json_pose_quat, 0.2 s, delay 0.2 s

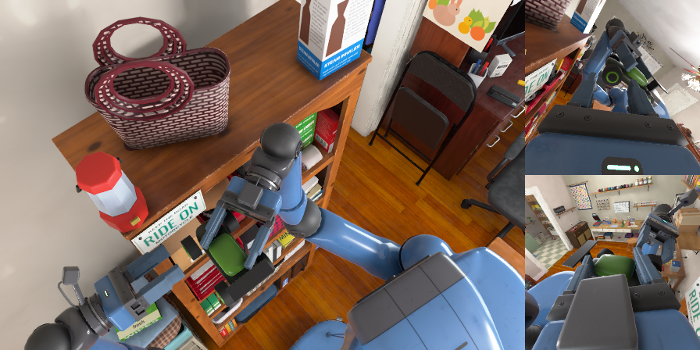R 334 184 1938, -36 92 -14, 93 37 2, 73. L 401 270 1904, -8 -100 0, -88 7 46, 57. Camera 115 292 2627, 36 -32 -87, -68 -73 -2
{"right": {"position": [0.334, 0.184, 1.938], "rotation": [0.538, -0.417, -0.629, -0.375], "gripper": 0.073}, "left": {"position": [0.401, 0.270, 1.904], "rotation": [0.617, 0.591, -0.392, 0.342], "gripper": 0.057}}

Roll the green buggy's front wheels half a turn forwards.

{"right": {"position": [0.334, 0.185, 1.939], "rotation": [0.538, -0.417, -0.629, -0.376], "gripper": 0.064}, "left": {"position": [0.398, 0.260, 1.904], "rotation": [0.618, 0.592, -0.394, 0.336]}}
